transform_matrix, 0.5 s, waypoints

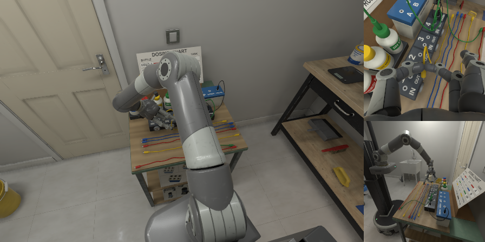R 666 -110 904, 5 -70 -71, -100 -9 2, 0, tips 0 -12 158, 30 95 176, 0 8 161, -30 94 176. Base. Head -28 50. Camera 8 121 1666, 57 -30 -77, -46 -89 0
matrix: 0.075 -0.996 0.051 0.666 -0.705 -0.089 -0.704 -0.110 0.705 0.017 -0.709 0.904; gripper: 0.000; thumb: 0.000 -0.012 0.158; index: 0.030 0.095 0.176; middle: 0.000 0.008 0.161; ring: -0.030 0.094 0.176
base: 0.000 0.000 0.000
head: -0.480 0.878

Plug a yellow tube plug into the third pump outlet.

matrix: 0.080 -0.937 0.339 0.665 -0.204 -0.348 -0.915 -0.216 0.976 0.004 -0.219 0.901; thumb: 0.000 0.004 0.147; index: 0.030 0.094 0.176; middle: 0.000 -0.017 0.142
